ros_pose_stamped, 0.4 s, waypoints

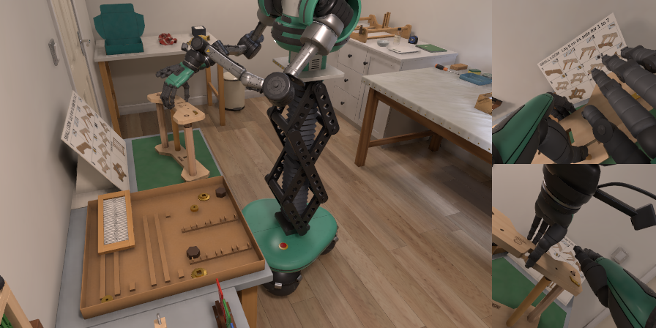R 476 -78 262, 46 9 -88, 86 18 47, 29, tips 56 104 74, 27 143 97, 5 153 102, -18 145 98, -39 121 88. L 513 30 252, 2 -4 -100, -96 -26 -1, 58, tips 14 -11 124, 21 -83 125, 3 -84 125, -12 -84 121, -28 -80 109. Base. Camera 643 1254 750, -26 -80 -54, -95 31 0
right_pose: {position: {x: 0.4763, y: -0.0782, z: 0.2617}, orientation: {x: 0.614, y: 0.750, z: 0.187, w: 0.157}}
right_gripper: {position: 0.0293}
right_thumb: {thumb_x: 0.0556, thumb_y: 0.1039, thumb_z: 0.0743}
right_index: {index_x: 0.0271, index_y: 0.1433, index_z: 0.0973}
right_middle: {middle_x: 0.0047, middle_y: 0.1530, middle_z: 0.1024}
right_ring: {ring_x: -0.0179, ring_y: 0.1445, ring_z: 0.0976}
right_little: {little_x: -0.0393, little_y: 0.1209, little_z: 0.0879}
left_pose: {position: {x: 0.5127, y: 0.0301, z: 0.2520}, orientation: {x: 0.794, y: -0.607, z: 0.019, w: 0.011}}
left_gripper: {position: 0.0580}
left_thumb: {thumb_x: 0.0140, thumb_y: -0.0106, thumb_z: 0.1243}
left_index: {index_x: 0.0209, index_y: -0.0833, index_z: 0.1254}
left_middle: {middle_x: 0.0035, middle_y: -0.0839, middle_z: 0.1253}
left_ring: {ring_x: -0.0122, ring_y: -0.0841, ring_z: 0.1214}
left_little: {little_x: -0.0276, little_y: -0.0796, little_z: 0.1092}
base: {forward: 0.0000, left: 0.0000, turn_left: 0.000}

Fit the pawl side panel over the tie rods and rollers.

right_pose: {position: {x: 0.4763, y: -0.0781, z: 0.2617}, orientation: {x: 0.614, y: 0.751, z: 0.187, w: 0.157}}
right_thumb: {thumb_x: 0.0560, thumb_y: 0.1041, thumb_z: 0.0744}
right_index: {index_x: 0.0271, index_y: 0.1433, index_z: 0.0972}
right_ring: {ring_x: -0.0177, ring_y: 0.1444, ring_z: 0.0975}
right_little: {little_x: -0.0403, little_y: 0.1228, little_z: 0.0852}
left_pose: {position: {x: 0.5125, y: 0.0297, z: 0.2476}, orientation: {x: 0.794, y: -0.607, z: 0.032, w: 0.021}}
left_gripper: {position: 0.0431}
left_thumb: {thumb_x: 0.0150, thumb_y: -0.0456, thumb_z: 0.1163}
left_index: {index_x: 0.0205, index_y: -0.0640, index_z: 0.1222}
left_middle: {middle_x: 0.0047, middle_y: -0.0729, middle_z: 0.1232}
left_ring: {ring_x: -0.0115, ring_y: -0.0789, ring_z: 0.1209}
left_little: {little_x: -0.0277, little_y: -0.0795, little_z: 0.1092}
base: {forward: -0.0001, left: 0.0000, turn_left: 0.000}
